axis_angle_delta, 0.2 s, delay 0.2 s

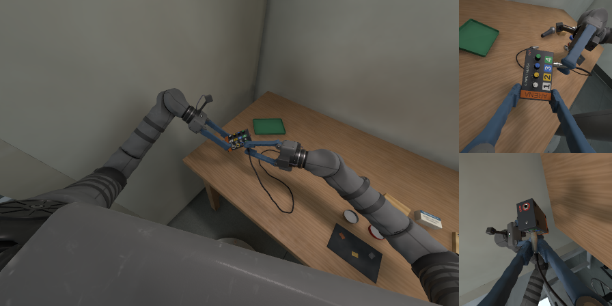R 453 34 967, 20 95 -22, -24 -18 -95, 11. L 492 131 935, -1 -79 -61, -93 -21 30, 59. Camera 91 18 1417, 57 14 -81, 24 -97 0

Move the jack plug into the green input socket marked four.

right position: -0.4 -0.1 0.2; rotation: 0.91 0.08 -0.40 2.6; gripper: 0.0
left position: -0.2 -0.3 0.0; rotation: -0.81 0.28 -0.52 0.1; gripper: 4.9
